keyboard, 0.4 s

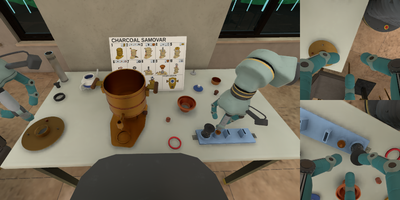R 271 434 287, 0 100 0, -100 0 5, 33, tips 0 -24 147, 21 12 146, -21 12 147. L -314 262 205, 0 100 0, 78 0 -63, 42, tips 0 29 146, 25 -14 146, -25 -15 146. Base. Camera 570, 0 74 67, 100 0 0

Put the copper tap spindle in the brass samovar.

R> d16 f30 w2 L> x1
